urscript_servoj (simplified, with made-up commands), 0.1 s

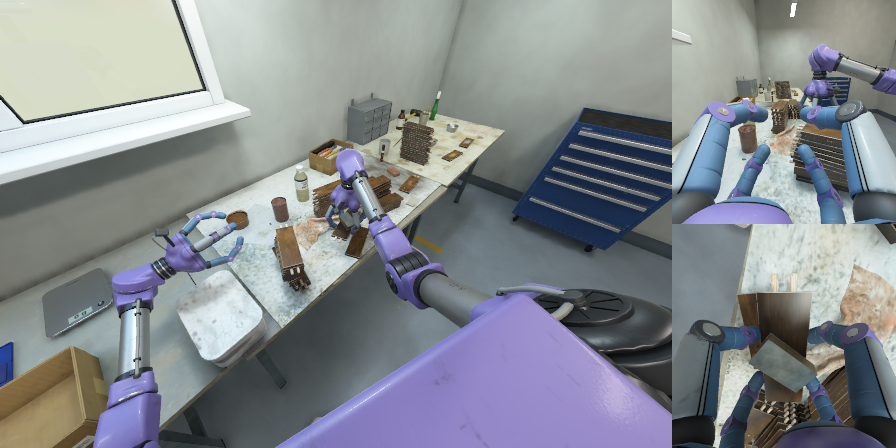R joints 39 13 71 68 -144 58, 678 -380 103, 0 0 -100, 100 -10 0, 86, tips 0 -54 178, 52 2 178, 2 52 178, -52 -2 178. L joints 22 4 76 -109 84 -153, 698 41 231, 33 -94 7, -70 -20 69, 69, tips 0 45 179, 44 0 178, 0 -44 179, -45 0 179. Head -26 44. Camera 94 -37 734, 65 -32 -69, -45 -90 0
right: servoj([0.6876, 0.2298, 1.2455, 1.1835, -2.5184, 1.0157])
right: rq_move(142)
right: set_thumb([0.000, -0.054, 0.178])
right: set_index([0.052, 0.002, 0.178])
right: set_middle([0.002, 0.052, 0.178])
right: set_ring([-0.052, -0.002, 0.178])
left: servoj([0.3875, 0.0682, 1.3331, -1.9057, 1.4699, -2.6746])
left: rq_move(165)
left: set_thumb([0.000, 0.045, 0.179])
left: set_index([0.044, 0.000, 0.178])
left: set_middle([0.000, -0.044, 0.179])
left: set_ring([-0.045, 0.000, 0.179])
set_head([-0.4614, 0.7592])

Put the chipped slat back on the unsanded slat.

right: servoj([0.6174, 0.2737, 1.2497, 1.1334, -2.3931, 0.8761])
right: rq_move(162)
right: set_thumb([0.000, -0.045, 0.175])
right: set_index([0.041, -0.010, 0.175])
right: set_middle([-0.010, 0.040, 0.174])
right: set_ring([-0.040, 0.009, 0.174])
left: set_middle([0.000, -0.045, 0.178])
left: set_ring([-0.044, 0.000, 0.179])
